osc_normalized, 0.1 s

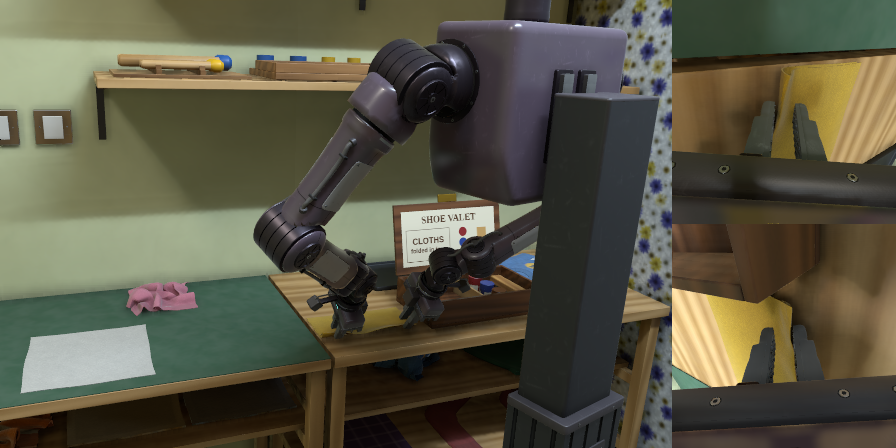R 412 -128 24, 54 -1 -84, -82 21 -53, 16. L 456 49 24, 53 -18 -83, 80 -20 56, 16. Base. Camera -636 876 662, 77 -57 -27, -59 -81 4

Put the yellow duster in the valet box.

[-0.045, 0.004, 0.076, 0.000, 0.000, 0.000, 0.71, -0.020, 0.006, 0.027, 0.000, 0.000, 0.000, 0.70, 0.000, 0.000, 0.000]
